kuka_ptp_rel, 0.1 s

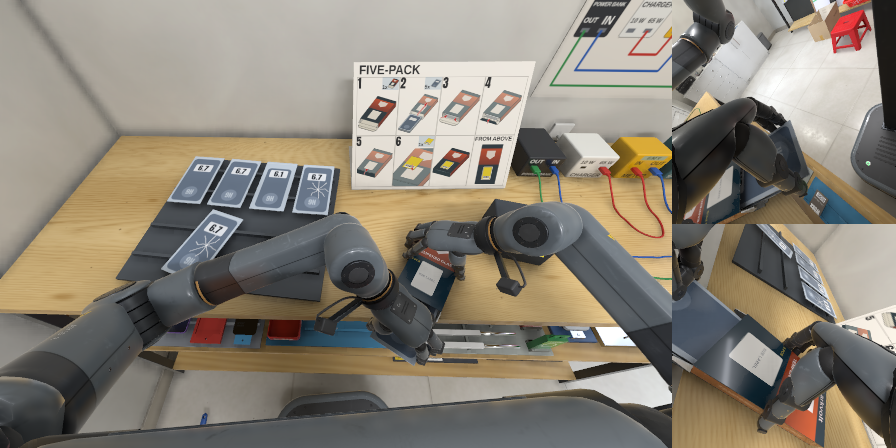R joints -17 55 6 124 -106 65 142, 393 -232 26, 6 -4 -100, 60 80 0, 96, tips 17 -14 122, 29 102 125, 6 100 125, -17 99 121. L joints 39 23 -60 111 -110 75 135, 246 -125 18, 5 -2 -100, 54 84 1, 84, tips 17 3 124, 28 -97 125, 6 -99 124, -13 -42 57. Torso joints 637. Base. Head -4 53. Camera 124 -5 533, 60 -4 -80, -7 -100 0

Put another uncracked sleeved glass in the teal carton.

R: GRIP(83.4)
R: SET_ring({ring_x 1.0, ring_y -0.8, ring_z -0.2})
L: PTP_REL {A1 0.97, A2 -1.46, A3 0.25, A4 -2.80, A5 0.48, A6 -0.08, A7 -1.12}
L: GRIP(69.2)
